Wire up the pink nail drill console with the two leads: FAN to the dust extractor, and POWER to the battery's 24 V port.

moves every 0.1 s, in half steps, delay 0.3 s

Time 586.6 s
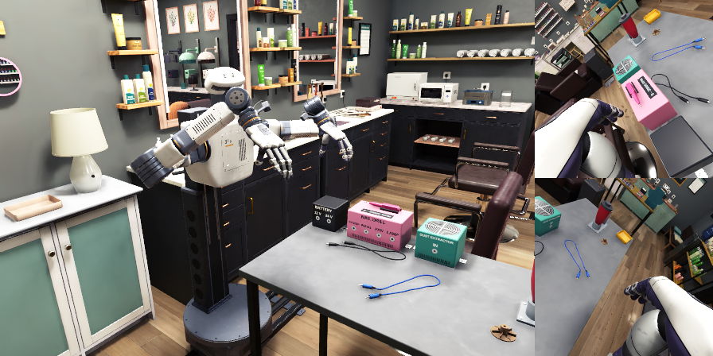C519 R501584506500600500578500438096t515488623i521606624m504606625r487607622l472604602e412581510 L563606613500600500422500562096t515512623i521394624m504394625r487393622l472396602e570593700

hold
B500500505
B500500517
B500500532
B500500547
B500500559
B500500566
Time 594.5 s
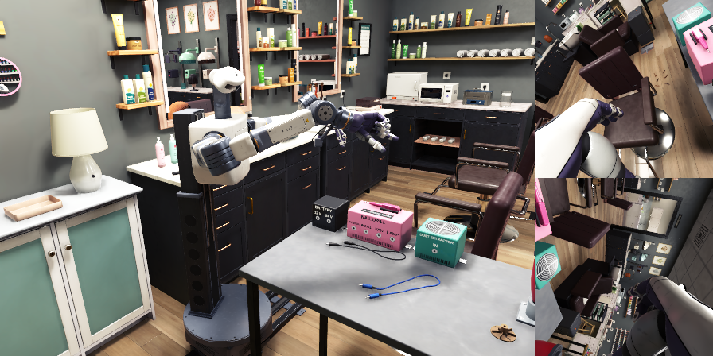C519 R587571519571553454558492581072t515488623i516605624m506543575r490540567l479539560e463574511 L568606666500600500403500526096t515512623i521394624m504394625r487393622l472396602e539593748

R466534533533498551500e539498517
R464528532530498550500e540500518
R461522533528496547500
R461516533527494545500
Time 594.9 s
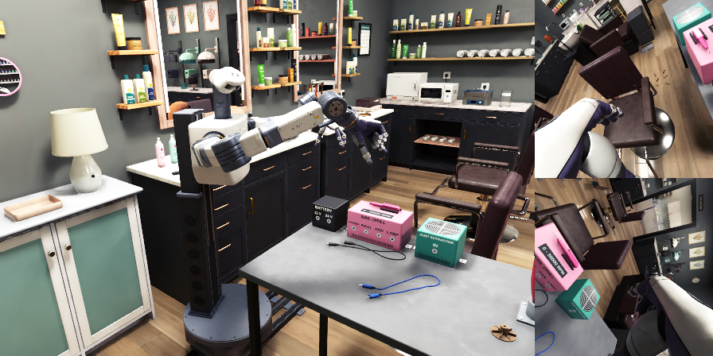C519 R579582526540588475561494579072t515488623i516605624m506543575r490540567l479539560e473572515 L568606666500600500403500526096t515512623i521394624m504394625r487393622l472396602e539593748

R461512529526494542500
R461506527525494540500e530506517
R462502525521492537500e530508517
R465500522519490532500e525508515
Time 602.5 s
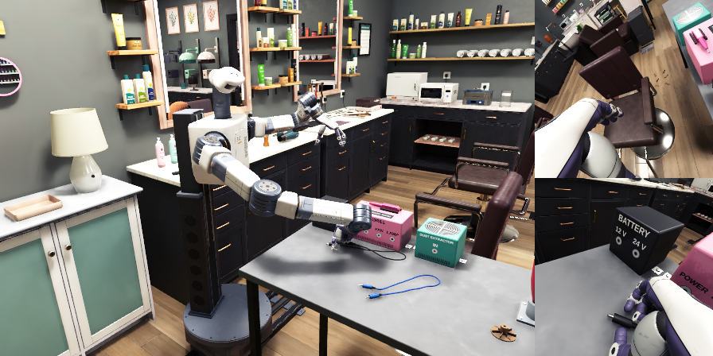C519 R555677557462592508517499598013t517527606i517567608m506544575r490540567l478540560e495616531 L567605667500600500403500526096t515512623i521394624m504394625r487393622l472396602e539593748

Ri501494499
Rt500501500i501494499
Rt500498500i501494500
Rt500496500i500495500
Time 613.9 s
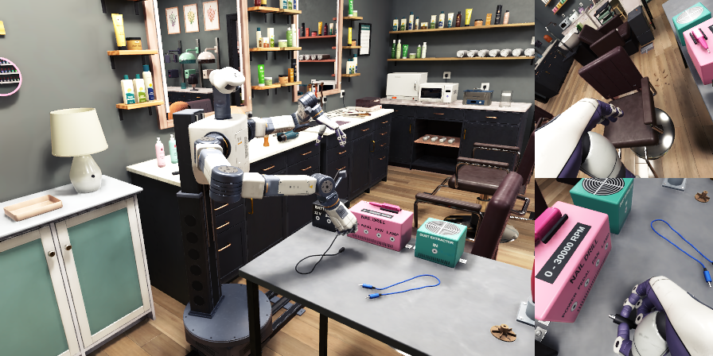C519 R562652549507584554574532441001t516534606i519555609m506545563r490543556l478542551e462593509 L567606666500600500403500526096t515512623i521394624m504394625r487393622l472396602e539593748

R463424485491502472500
R468436489491502476500
R475456494493502483500
R487474496497502491500
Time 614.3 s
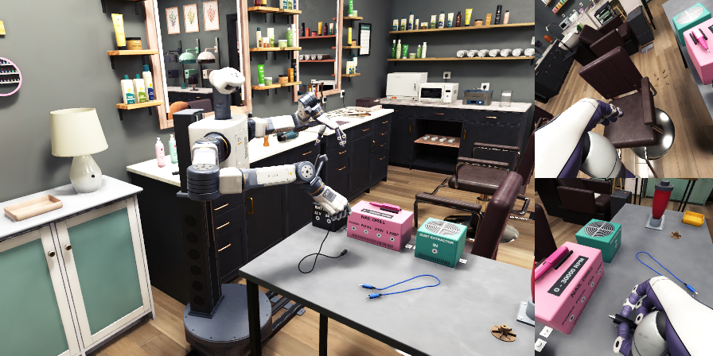C519 R557637545525585547578512438001t516534606i519555609m506545563r490543556l478542551e450592506 L567605666500600500403500526096t515512623i521394624m504394625r487393622l472396602e539593748

R494490498499500496500
hold
hold
hold
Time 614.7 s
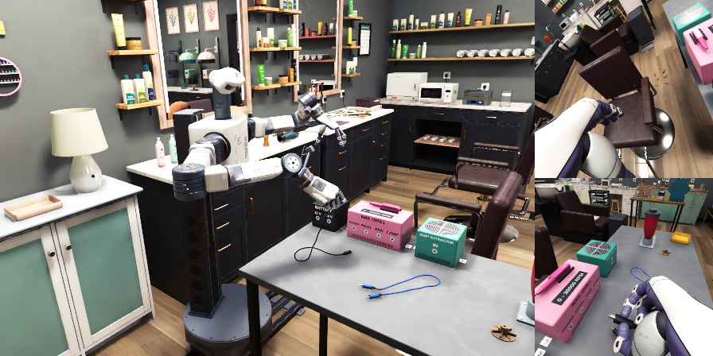C519 R553629544535583543578500437001t516534606i519555609m506545563r490543556l478542551e440591506 L567605666500600500403500526096t515512623i521394624m504394625r487393622l472396602e539593748

hold
hold
hold
hold
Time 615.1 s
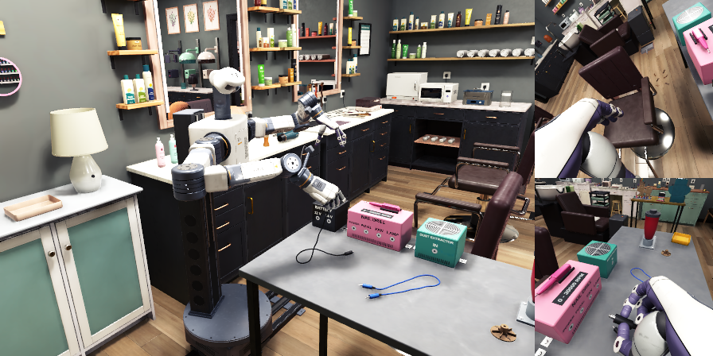C519 R553629544535583544578500437001t516534606i519555609m506545563r490543556l478542551e440591506 L567606666500600500403500526096t515512623i521394624m504394625r487393622l472396602e539593748

hold
hold
hold
hold
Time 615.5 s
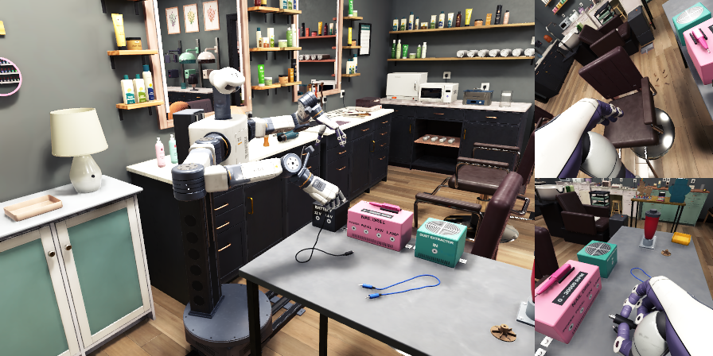C519 R553629544535583544578500437001t516534606i519555609m506545563r490543556l478542551e440591506 L567606666500600500403500526096t515512623i521394624m504394625r487393622l472396602e539593748

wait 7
R493504508499500502500
R484508518
R470516532498500506500
R460522544499500508500
R454528554499500510500
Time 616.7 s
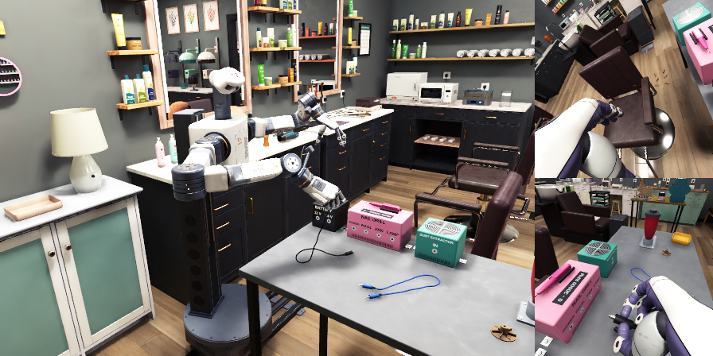C519 R552629544534583544578500437001t516534606i519555609m506545563r490543556l478542551e440591506 L567606666500600500403500526096t515512623i521394624m504394625r487393622l472396602e539593748

R453534558499498510500e501498498
R459544558499498510500e513498500
R469554555500498513500
R485564550500500513500
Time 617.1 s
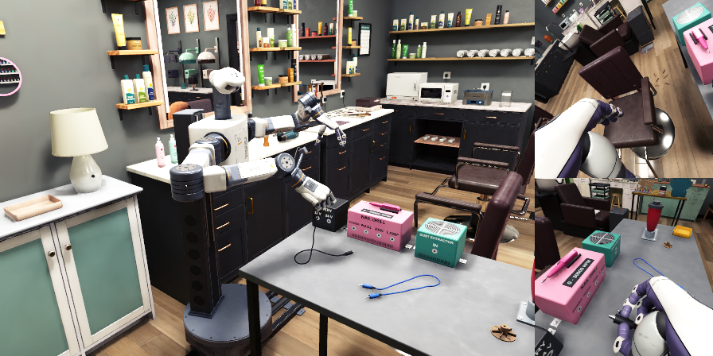C519 R545633552531585543578504437001t516534606i519555609m506545563r490543556l478542551e438592506 L567606666500600500403500526096t515512623i521394624m504394625r487393622l472396602e539593748

R502572545498500512500t500506496
R515576537498500512500
R523578531498498512500
R525572525499498510500
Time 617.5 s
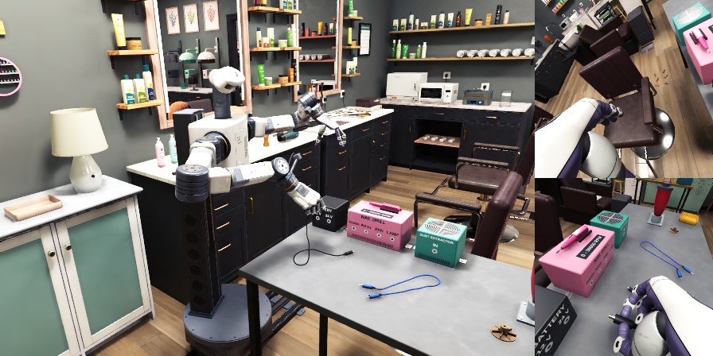C519 R538646565523588542578510438001t516534606i519555609m506545563r490543556l478542551e447594506 L567606666500600500403500526096t515512623i521394624m504394625r487393622l472396602e539593748

R522562522499500508500t500507496
R516548516t500506496e540512511
R511532510499500504500e527506507
R506516506
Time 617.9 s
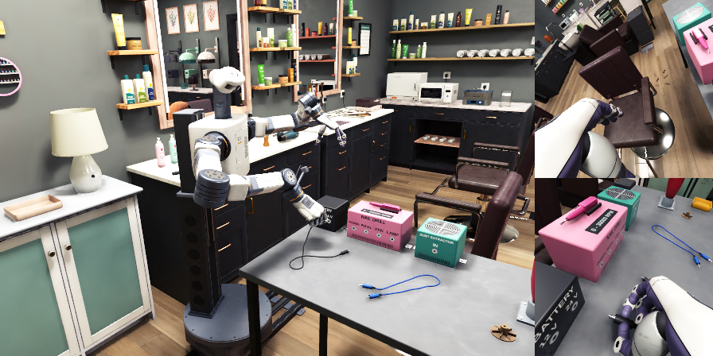C519 R543661571515590542577516438001t515535606i519555609m506545563r490543556l478542551e459599508 L568606666500600500403500526096t515512623i521394624m504394625r487393622l472396602e539593748

hold
hold
hold
hold
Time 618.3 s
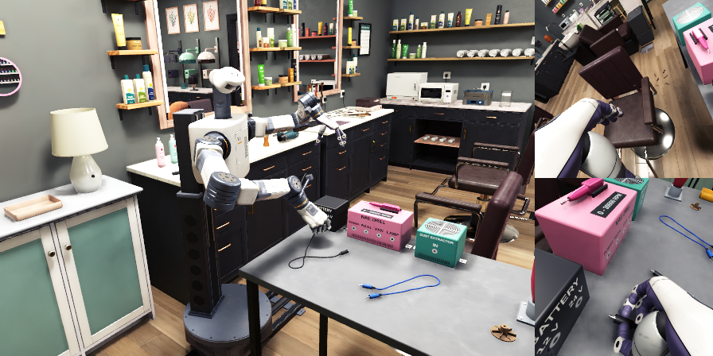C519 R544667573513590541577517438001t515535606i519556609m506545563r490543556l478542551e463600510 L568606666500600500403500526096t515512623i521394624m504394625r487393622l472396602e539593748

R508500509500502500500
R516500520497504501500
R527500532497508503500
R532498538497510503500
R528500535497508503500
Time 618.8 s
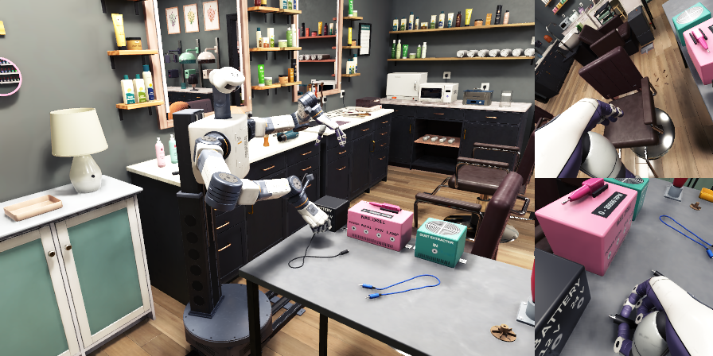C519 R546667575513590541576517437001t515535606i519556609m506545563r490543556l478542551e466601511 L567605666500600500403500526096t515512623i521394624m504394625r487393622l472396602e539593748

R522500529497504501500
R515500520
R509500511
R504500506
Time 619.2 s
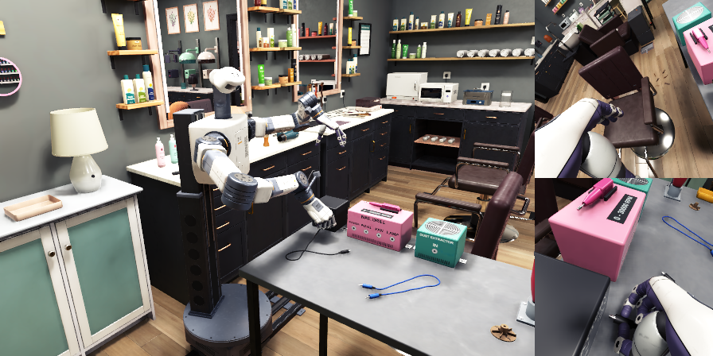C519 R551667581513591538572517433001t515535606i519555609m506545563r490543556l478542551e475603514 L568606667500600500403500526096t515512623i521394624m504394625r487393622l472396602e539593748

Rt501507496i501491494
Rt501508495i501489493
Rt502510494i502488492
Rt502512493i502486491
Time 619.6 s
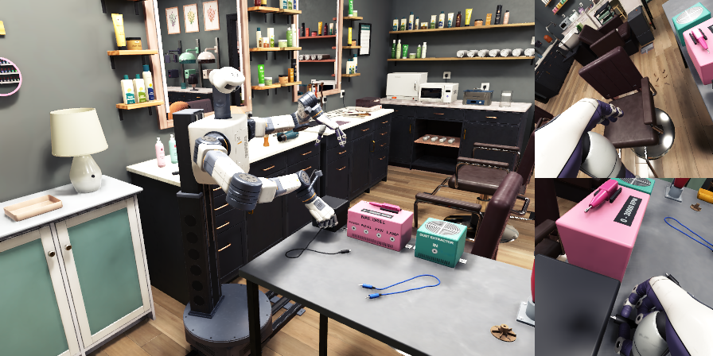C519 R553667583514592538572517433001t515535606i519556609m506545563r490543556l478542551e479604516 L567605666500600500403500526096t515512623i521394624m504394625r487393622l472396602e539593748

R503500505t502514492i503484489
R506500508t503515491i504483488
R509498511
R508498513
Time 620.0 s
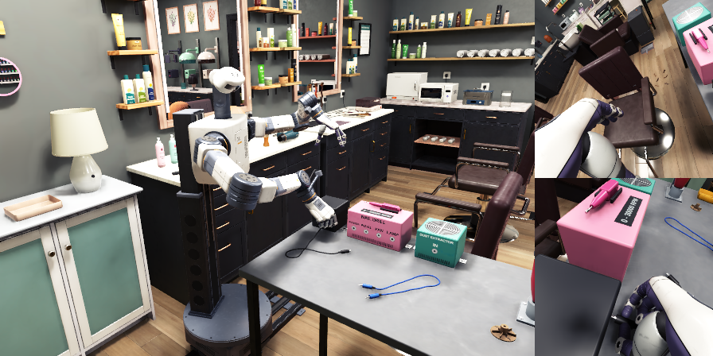C519 R553667583514592538572517433000t514535606i519556609m506545563r490543556l478542551e479604516 L567605666500600500403500526096t515512623i521394624m504394625r487393622l472396602e539593748

R509498516500500500500
R511498518e520496511
R513498519
R509500516
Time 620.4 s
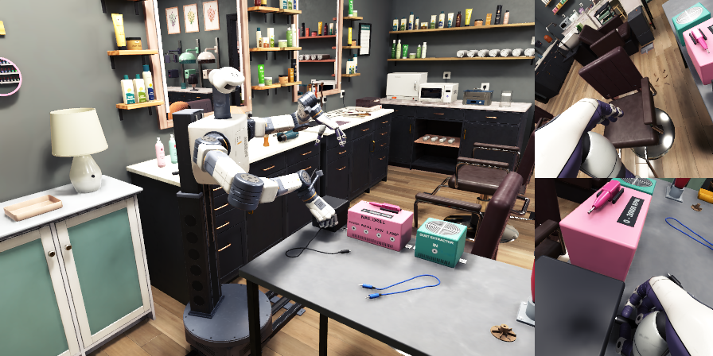C519 R554667584514592538572517432000t514535606i518556609m506545563r490543556l478542551e480604517 L567605666500600500403500526096t515512623i521394624m504394625r487393622l472396602e539593748

R509500516
hold
Rt507514493i504484489
hold
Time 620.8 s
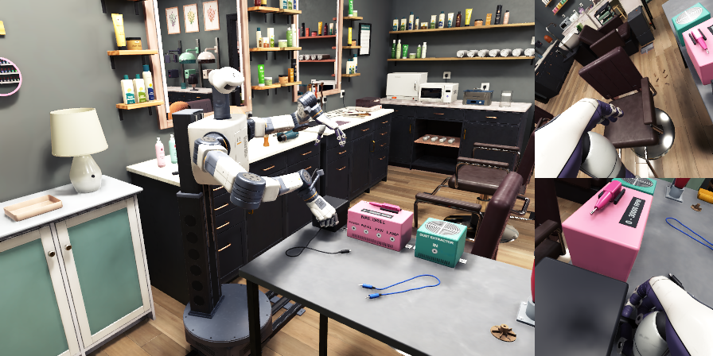C519 R554667585514592538571517432000t513535605i518556609m506545563r490543556l478542551e482603518 L567605666500600500403500526096t515512623i521394624m504394625r487393622l472396602e539593748

hold
R507500511
R504500506
R501500503
R500500500
R500500500
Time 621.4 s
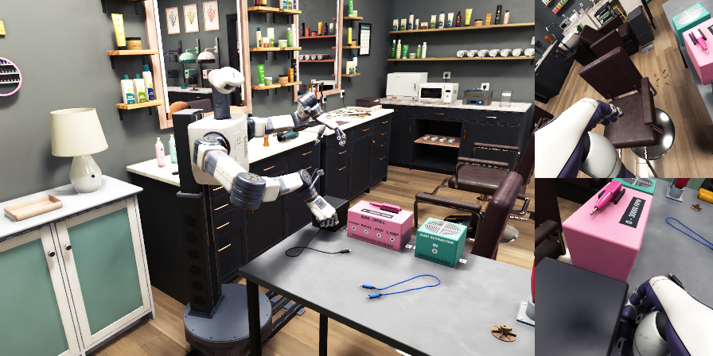C519 R554667585514592538571517432000t513535605i518556609m506545563r490543556l478542551e482604518 L567605666500600500403500526096t515512623i521394624m504394625r487393622l472396602e539593748

R499500497
hold
Rt503513492i503486490
Rt503514492i503485490
